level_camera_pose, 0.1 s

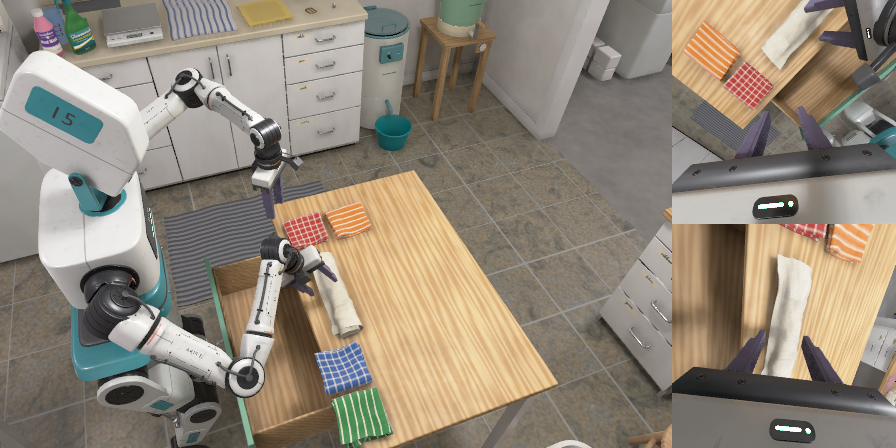R -34 1198 836, 42 88 23, 83 -47 30, 68. L -166 1046 994, 0 100 0, -30 0 -95, 51. Base. Camera 2077, 0 75 66, 100 -1 0
R492799459542588523583453530068 L458761499500600500470500405051 B500500500

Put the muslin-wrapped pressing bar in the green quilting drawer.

R496799461531594516588466531068
